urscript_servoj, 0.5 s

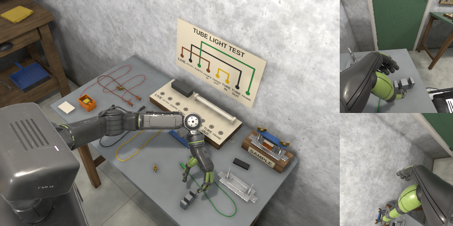R joints 3 41 45 133 -118 77 -75, 431 -391 375, 75 66 -7, 60 -72 -35, 96, tips 15 -12 123, 21 106 124, 4 106 125, -13 107 122, -28 104 102. L joints 54 27 -55 69 107 -80 -26, 457 53 91, -59 -28 -76, -39 92 -3, 50, tips 15 -14 124, 21 -79 126, 4 -80 125, -12 -80 122, -27 -83 109. Torso joints 450. Base. Camera 137 -351 1048, 32 58 -75, 88 -48 1
servoj([0.0495, 0.7222, 0.7804, 2.3161, -2.0570, 1.3370, -1.3073]) # right
rq_move(0) # right
set_thumb([0.015, -0.012, 0.123]) # right
set_index([0.021, 0.106, 0.124]) # right
set_middle([0.004, 0.106, 0.125]) # right
set_ring([-0.013, 0.107, 0.122]) # right
set_little([-0.028, 0.104, 0.102]) # right
servoj([0.9383, 0.4652, -0.9568, 1.2028, 1.8710, -1.3914, -0.4479]) # left
rq_move(122) # left
set_thumb([0.015, -0.014, 0.124]) # left
set_index([0.021, -0.079, 0.126]) # left
set_middle([0.004, -0.080, 0.125]) # left
set_ring([-0.012, -0.080, 0.122]) # left
set_little([-0.027, -0.083, 0.109]) # left
set_torso([0.450])
set_base([0.000, 0.000, 0.0000])

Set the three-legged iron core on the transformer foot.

servoj([0.9388, 0.4044, -0.9910, 1.1096, 1.8361, -1.4241, -0.5298]) # left
rq_move(121) # left
set_index([0.021, -0.080, 0.126]) # left
set_middle([0.004, -0.079, 0.125]) # left
set_base([0.000, 0.000, -0.0001])
